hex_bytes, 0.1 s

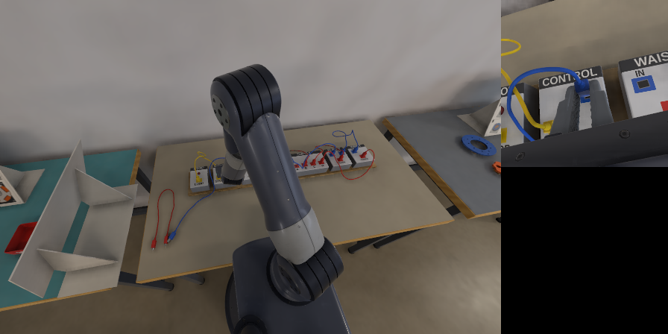R -97 673 493, -17 72 67, 97 0 24, 15. Base. Head -10 54. Camera 770, 0 81 59, 100 0 0

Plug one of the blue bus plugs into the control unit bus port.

7EC7FF810800800800FFF800800800800800
